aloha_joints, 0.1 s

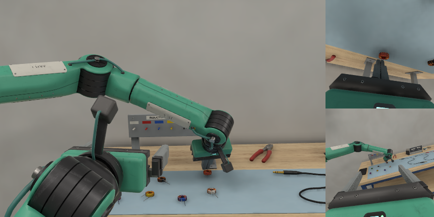R joints 39 28 -26 113 -81 56 -33, 556 -26 280, 13 99 -7, 99 -13 -3, 110. L joints 91 41 -121 55 -108 86 -56, 694 597 27, -16 64 -75, -97 -25 -1, 0. Torso joints 627. Camera 665 -657 485, -8 97 -21, 100 7 -4
[1.592, 0.720, -2.112, 0.963, -1.892, 1.504, -0.985, 0.00, 0.680, 0.481, -0.453, 1.981, -1.418, 0.979, -0.567, 1.00, 0.627]

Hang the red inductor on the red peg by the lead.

[1.639, 0.763, -2.116, 1.053, -1.902, 1.542, -0.961, 0.03, 0.680, 0.481, -0.453, 1.981, -1.418, 0.979, -0.567, 1.00, 0.627]
